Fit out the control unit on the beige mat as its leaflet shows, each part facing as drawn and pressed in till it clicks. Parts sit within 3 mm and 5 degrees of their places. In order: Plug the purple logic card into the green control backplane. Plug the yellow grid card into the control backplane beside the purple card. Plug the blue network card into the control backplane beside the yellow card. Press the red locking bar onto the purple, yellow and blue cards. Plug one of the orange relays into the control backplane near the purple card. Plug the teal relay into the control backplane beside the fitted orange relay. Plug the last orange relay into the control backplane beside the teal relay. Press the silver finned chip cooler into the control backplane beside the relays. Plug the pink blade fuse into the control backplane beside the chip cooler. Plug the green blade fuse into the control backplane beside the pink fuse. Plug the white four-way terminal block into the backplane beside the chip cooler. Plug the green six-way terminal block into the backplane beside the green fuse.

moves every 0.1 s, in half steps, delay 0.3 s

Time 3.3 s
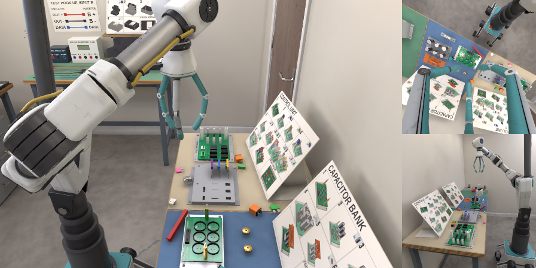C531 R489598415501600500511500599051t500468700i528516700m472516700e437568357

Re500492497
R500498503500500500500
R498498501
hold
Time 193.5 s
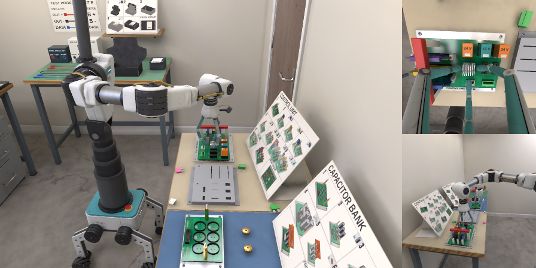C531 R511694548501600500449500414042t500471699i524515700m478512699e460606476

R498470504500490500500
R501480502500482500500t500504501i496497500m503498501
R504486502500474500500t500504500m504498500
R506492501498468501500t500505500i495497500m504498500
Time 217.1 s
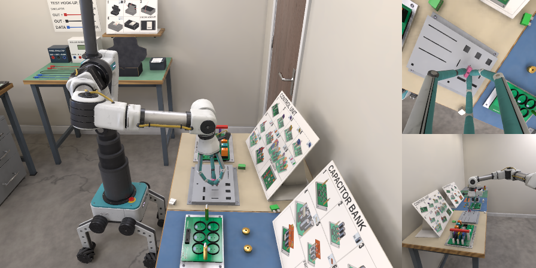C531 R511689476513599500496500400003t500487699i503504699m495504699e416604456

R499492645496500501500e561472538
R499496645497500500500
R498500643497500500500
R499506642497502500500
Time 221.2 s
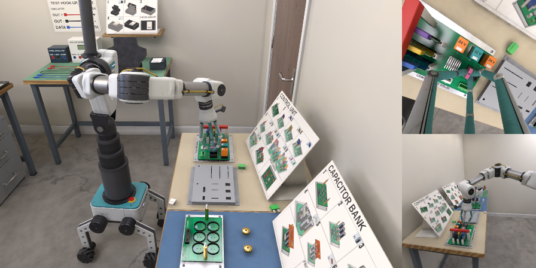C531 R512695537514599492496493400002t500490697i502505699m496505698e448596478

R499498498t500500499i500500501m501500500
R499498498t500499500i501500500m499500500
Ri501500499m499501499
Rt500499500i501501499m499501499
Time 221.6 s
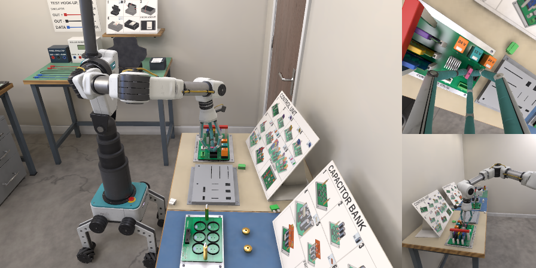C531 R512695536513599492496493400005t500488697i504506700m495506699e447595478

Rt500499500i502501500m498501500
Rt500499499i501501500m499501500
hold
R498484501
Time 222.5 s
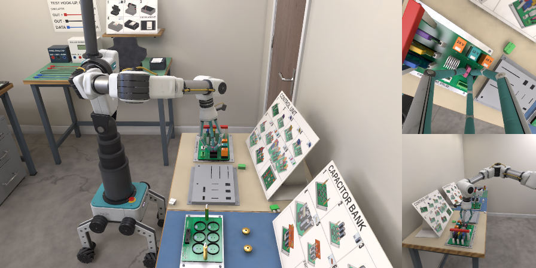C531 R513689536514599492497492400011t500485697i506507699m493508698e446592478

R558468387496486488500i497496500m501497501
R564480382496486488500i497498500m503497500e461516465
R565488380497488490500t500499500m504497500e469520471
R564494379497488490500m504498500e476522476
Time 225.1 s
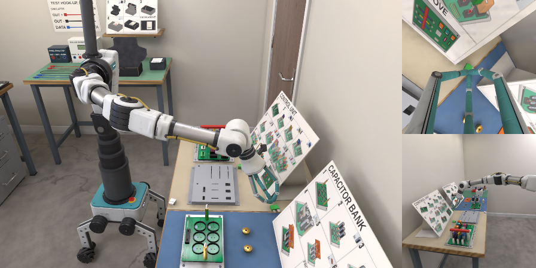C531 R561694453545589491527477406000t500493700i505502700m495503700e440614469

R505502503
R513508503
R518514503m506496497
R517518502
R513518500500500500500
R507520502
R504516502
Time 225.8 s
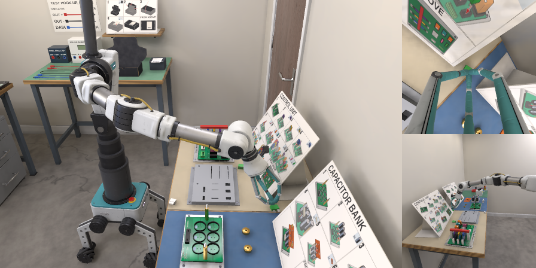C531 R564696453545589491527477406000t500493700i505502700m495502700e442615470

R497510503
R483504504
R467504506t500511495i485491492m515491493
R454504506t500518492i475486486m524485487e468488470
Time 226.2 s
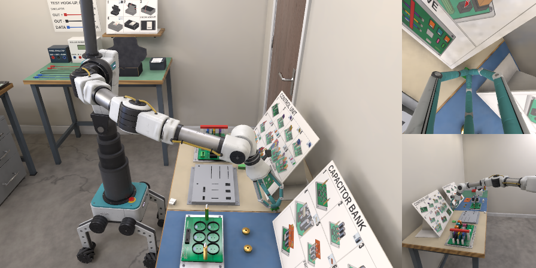C531 R566699452545589491527477406000t500494699i505502700m495503700e445618473

R449502507t500520492i472484485m526484486
R449500507t500519492m526484486
R449500507
R449500507
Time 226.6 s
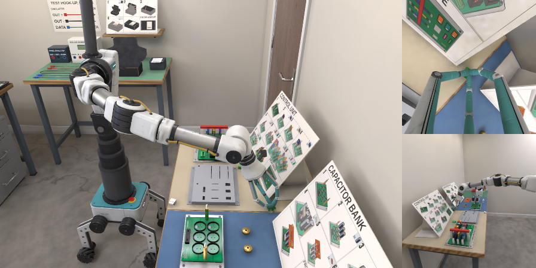C531 R561700453545589491526477406000t500496698i504502700m497503699e441617470

R451500506
R465500505
hold
Rm526484486
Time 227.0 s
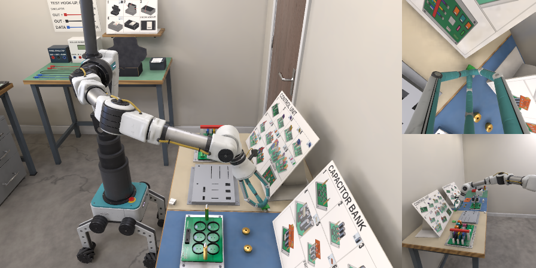C531 R552700454545589491526477406000t500496698i504502700m497503699e432613463

hold
hold
hold
R503490503
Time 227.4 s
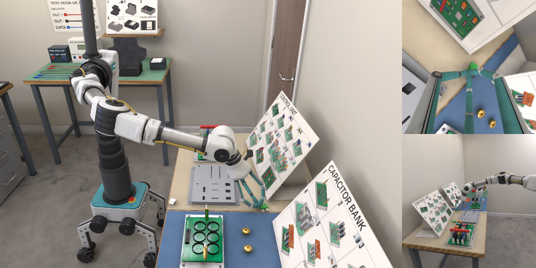C531 R550700454545589491527477406000t500496698i504502700m497503699e430613462

R510482502
R520482502t500511496i481490491m517489492
R524488501t500502499i492496497m506495498
R524498501t500501499i493497497m505496498
R520504499t500502499
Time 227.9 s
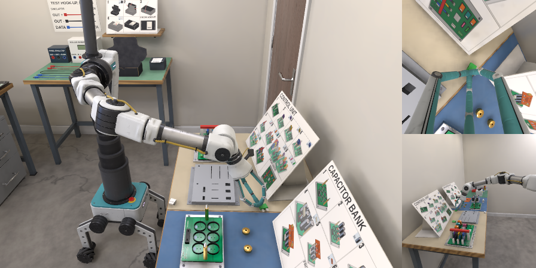C531 R551699454545589491527477406000t500496698i504502700m497503699e431613462

R513508503
R504508502
R493504503
R481504505t500510496i484492493m514491493
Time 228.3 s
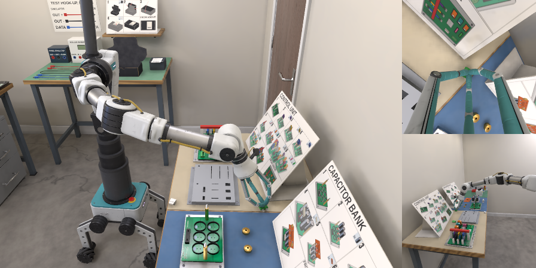C531 R556700454545589491527478406000t500493699i505502700m496502700e435614465

R473502504t500518493i475487487m523486488
R470502504t500520492i472485485m526484486
R470500504
R473500504
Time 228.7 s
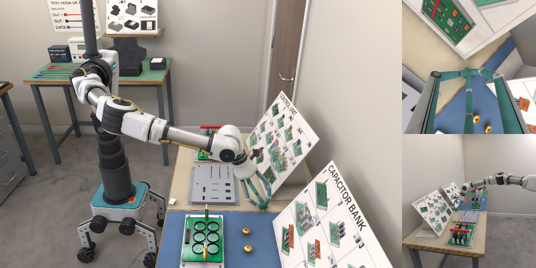C531 R555700454545589491527477406000t500495698i505502700m497503699e435614465

R480500504i471485485
hold
hold
hold
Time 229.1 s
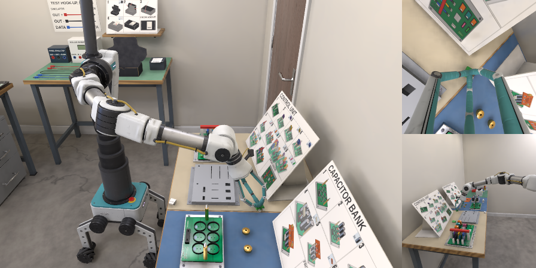C531 R550700454545589491527477406000t500496697i505502700m498503699e431613462

hold
R497482503500502500500
R498466504498506501500
R499462508496520501500
R499470514491536502500t500518493i472485486m525484487e529464520
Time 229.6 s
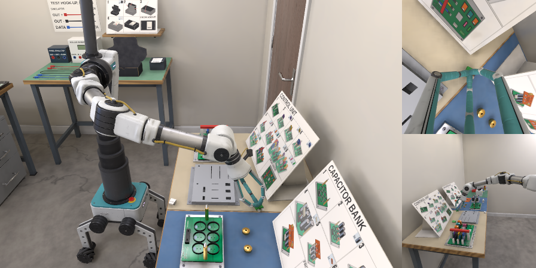C531 R550700454545589491526477406000t500496698i505502700m497503699e430613462

R498482520489550499500t500508496i483491491m515490492
R500488523486556499500t500490500i503503497m495502498
R499492524485558494500t500478502i517511500m481510501
R500494526482560491500t500480503i518512501m480511502
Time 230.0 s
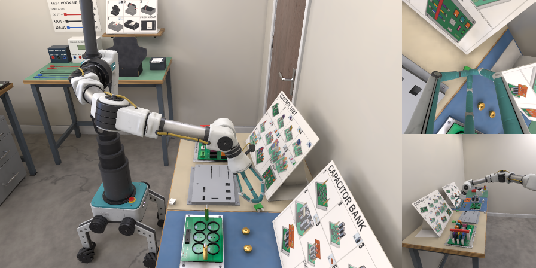C531 R550695455543589483514475404000t500496698i505501700m497503699e431609463

R499496527482558487500t500488501e558494546
R499496527480558485500i505503500m495503500e557502549
R497500525481556482500t500499500
R500504523480554478500
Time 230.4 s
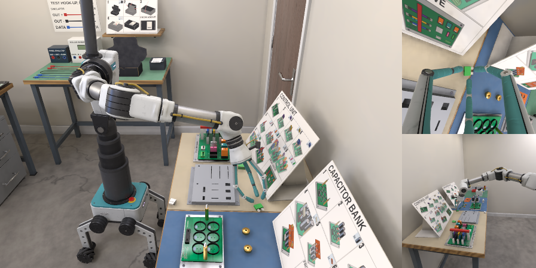C531 R549695457536585462481467408037t500474700i521512700m479512700e439603469

R501506520478552476500
R501506514478548476500
R500504510481540477500
R499504506484532480500
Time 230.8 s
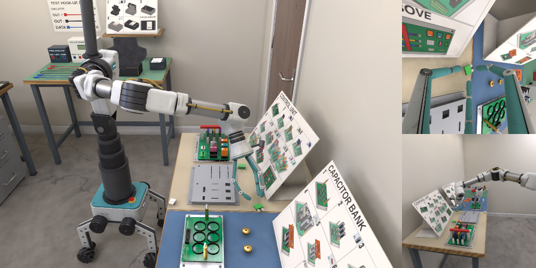C531 R549695460528574439445461426042t500472700i524513699m476514700e451603480

R500502503490520488500
hold
hold
hold
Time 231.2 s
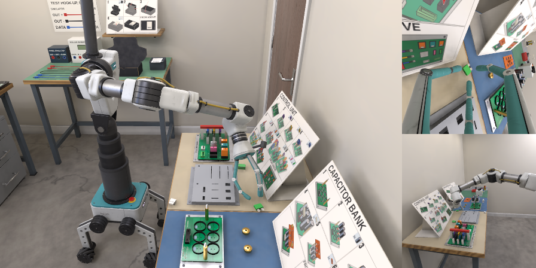C531 R549695460523565427427462443042t500472700i524513699m476514700e458605487

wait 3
R498502494499496498500
R500508487499492498500e490514485
R502514480e493526485
R504516479e496532488
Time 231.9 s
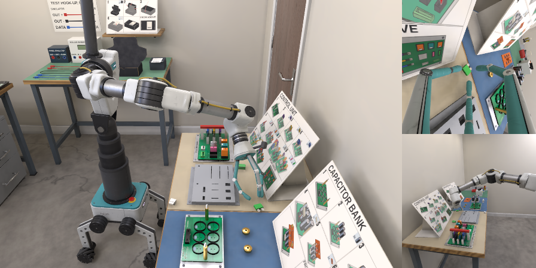C531 R549695460522565427426462444042t500472700i524513699m476514700e458606488

R504516479
R503514482
R501508486
R501506492t500503500i498499500m502498500
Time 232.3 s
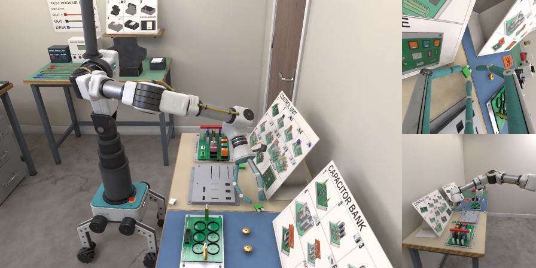C531 R550698457524564427428462442042t500472700i524513699m476514700e457608486

Rt500505500i496498500m504497500
Rt500505500i496498500m504497500
Rt500505500i496498500m504497500
Rt500499500i496498500m500499500
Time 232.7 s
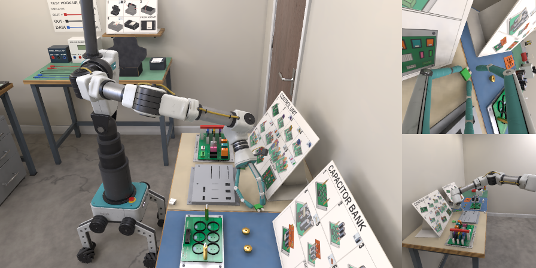C531 R551700454525564427428462442041t500474700i523513699m477514700e457610485

Rt500499500i496498500
Ri496498500
Ri496498500
Ri496498500
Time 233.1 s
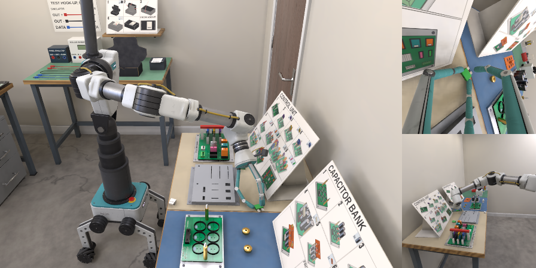C531 R551700454525564427428462442031t500478699i517510699m480512700e457610485

Ri496498500
Ri496498500
Ri496497500
Rt500502499i498498499m503497499
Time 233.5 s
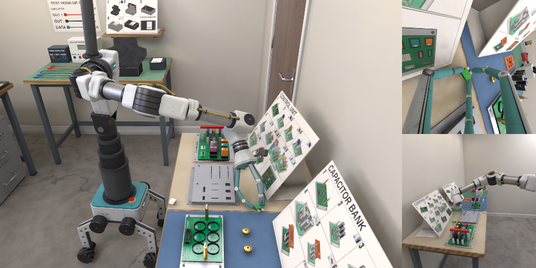C531 R551700454525564427428462442027t500478699i512507699m480512700e457610485

Rt500507498i494496497m509494497
Rt500511497i490494495m514491495
Rt500509498i493496497m511492496
Rt500504499i501501500m504493498
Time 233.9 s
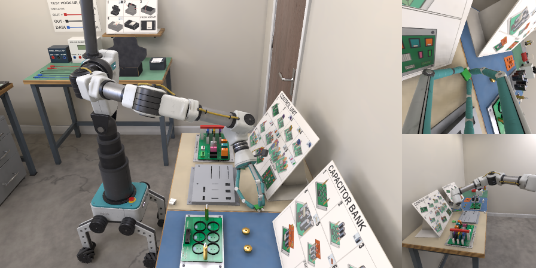C531 R551700454525564427428462442023t500478699i508504699m481512699e457611485

Ri505503502m500492499
hold
Rt500503499m503492499
hold
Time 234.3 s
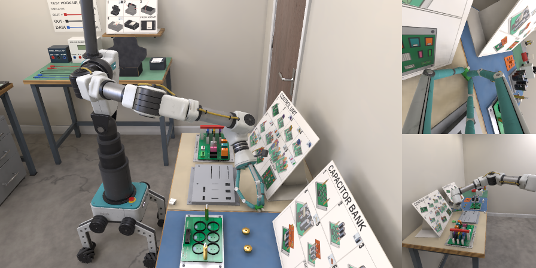C531 R551701454525564427428462442015t500480699i501500695m484514699e457611485

hold
R498470501
R497446503503500500500
R491432502521502501500
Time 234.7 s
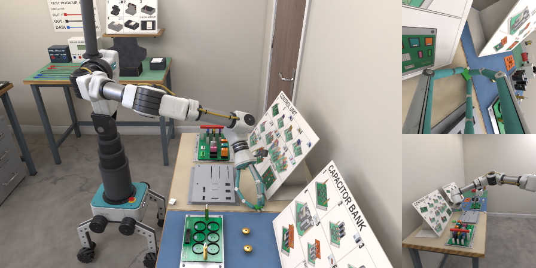C531 R551701454525564427428462442020t500479699i505503697m481512699e457611485

R484436505541504503500
R471444508559506503500
R460448517567508503500
R443456525572508503500t500505499m506494498
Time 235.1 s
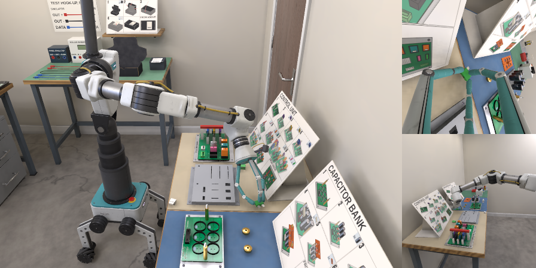C531 R550693454524569431428465440020t500478699i505503697m481511699e452606481

R432462534573510505500t500504499m505495498
R422472540573510508500t500505499i499499500m506494498
R416482542572510509500t500506499i498499499m507493497
R413492545570510510500t500508499i496498499m509492497
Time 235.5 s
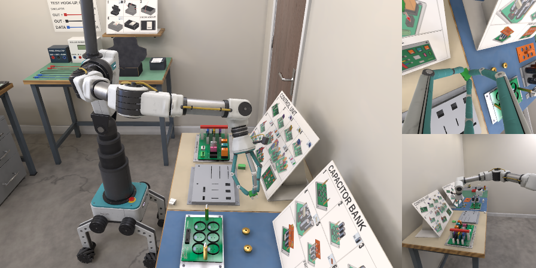C531 R544687458520588457426485435020t500479699i505503697m481511699e443604472

R414502544571510512500t500508498i496498498m510491496
R417512541571512515500t500509497i496497498m511489496
R426522536572512516500t500510497i496498499m510488496
R437530530571510517500i498499499
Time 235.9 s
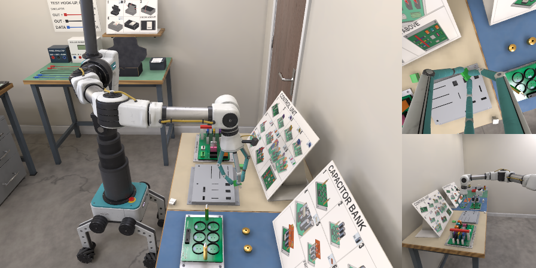C531 R531685467515599496422509438017t500479699i503501696m482512699e430608462

R451536522568510517500m510487496
R466538512561508515500t500506498i504502501m505489497
R481534505548506512500t500503500i507504504m501492499
R491520505531504506500t500504499
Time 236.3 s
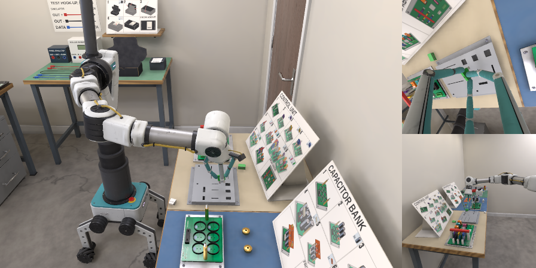C531 R517688477508593536416526451016t500480699i498499694m483513699e422617457

R497508505515502503500t500504499i503502501
Rm505494498
hold
hold
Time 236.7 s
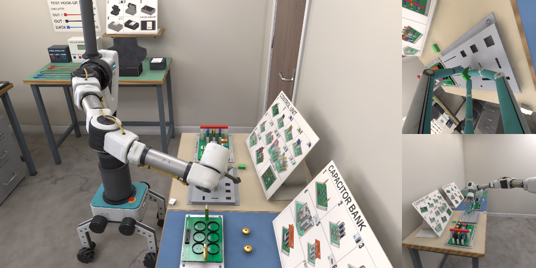C531 R513693479503578563413532464019t500479699i504502697m481511699e424626459

hold
hold
hold
hold
R498500504496498501500
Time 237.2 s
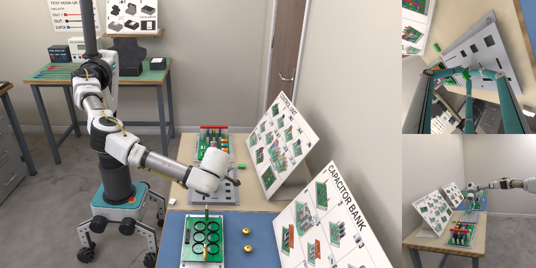C531 R513694480503576564412533465020t500479699i505503697m480511700e424626459

R497504505494496502500
R497506505
R497504503
R497502500
R497502500
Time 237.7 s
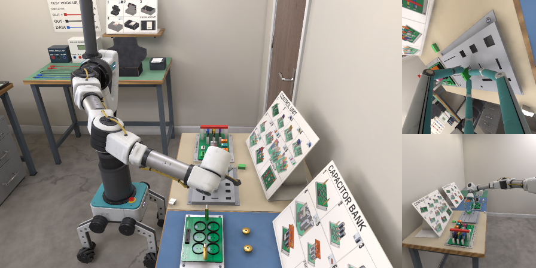C531 R513695480501578563412531463020t500479699i505503697m480511700e425626459

R498502501
R497504503
hold
Rt500504499m506495498
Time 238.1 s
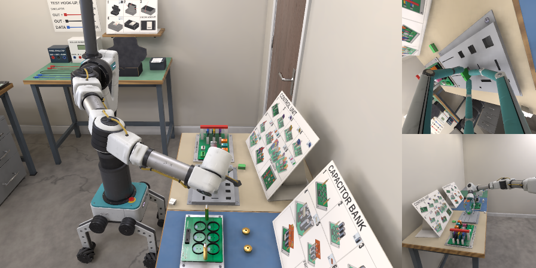C531 R513696479501578563413531463020t500479699i505503697m480511699e426627460

hold
hold
R498498504t500502499m503497499
R498500504t500499500m499500500e509498505
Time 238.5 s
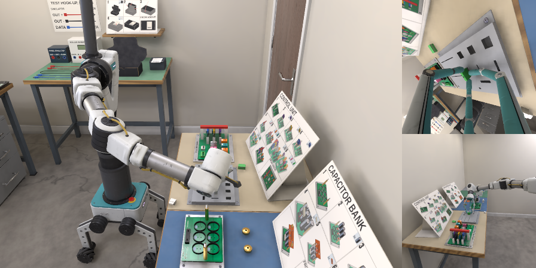C531 R513696479501578563413531463020t500479699i505503697m481512699e426627460

Ri501501500
Rt500499500i502501500m498500500
Rt500498500i503501500m498501500
Rt500497500i503502500m497501500
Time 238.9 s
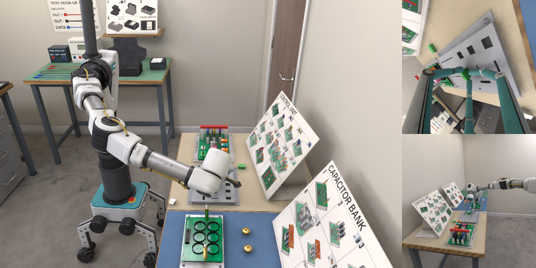C531 R513697480501578563412531463021t500478699i505503697m480512699e426627460

Rt500492500i513507501m493504500
Ri517510502m495503500
R497488503t500497500i514508502m498501500
R496466501499498498500i514508503
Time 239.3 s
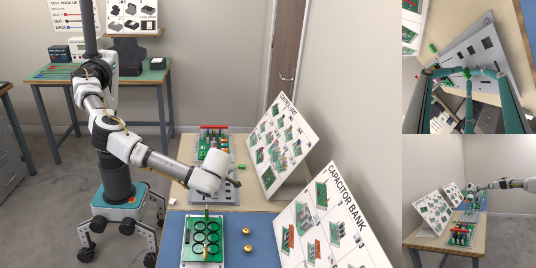C531 R513697480501578563413531463028t500474699i509505697m477513700e426626460

R497450503493492495500i514508503
R497448505483480485500i510506502
R498458510471466477500t500504500i497498500m504497500
R497470513465454472500i490494500
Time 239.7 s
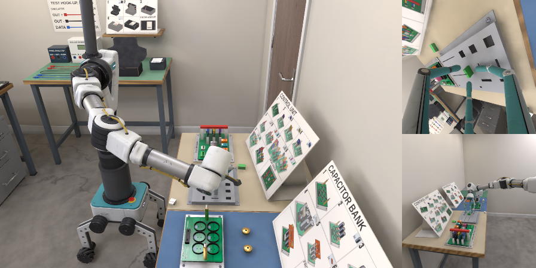C531 R513694479501578562413531462047t500469699i525514699m474515700e425625460

R499476514460448470500t500504500i490494499m505497500
R498482517460444473500t500504501m505498500
R498486517458442477500t500504501
R498490517458440480500t500502499i497498499m503498499
